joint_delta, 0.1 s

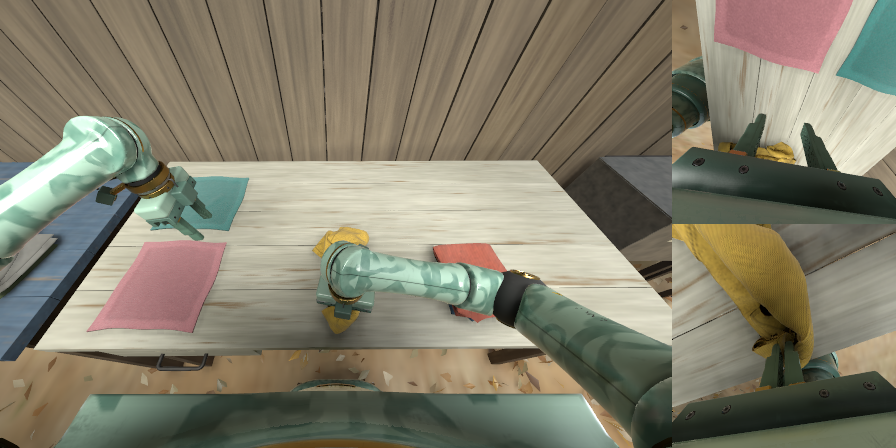R joints 48 17 -78 114 92 -128 -37, 303 -18 844, 0 1 -100, -18 -98 -1, 4. L joints 54 59 -44 110 119 -118 -7, 445 304 983, 4 -16 -99, 100 3 3, 50. Torso joints 352. Base. Head 0 52. Camera 136 0 1381, 61 0 -79, 0 -100 0

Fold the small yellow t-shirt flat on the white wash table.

R495500501495492505492520 B500500500
